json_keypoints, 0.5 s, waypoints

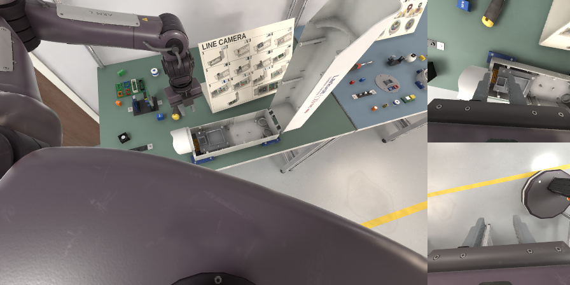R 107 -540 1047, 0 0 -100, -50 86 0, 50. L 439 243 1027, -2 -2 -100, 72 -70 -1, 29. Base. Head 20 66. Camera 109 20 1600, 38 14 -91, 34 -94 0
{"right": {"points": [107.5, -540.2, 1167.0, 124.9, -570.3, 1046.9, 89.5, -509.6, 1047.1]}, "left": {"points": [441.7, 245.2, 1146.9, 456.7, 226.1, 1026.8, 421.2, 260.5, 1027.1]}, "base": [0.0, 0.0, 0.000], "head": [0.349, 1.151]}

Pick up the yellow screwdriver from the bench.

{"right": {"points": [107.6, -541.1, 1166.7, 124.8, -571.2, 1046.6, 89.4, -510.5, 1046.8]}, "left": {"points": [527.1, 341.6, 1126.9, 535.9, 309.2, 1007.0, 508.8, 370.2, 1007.1]}}
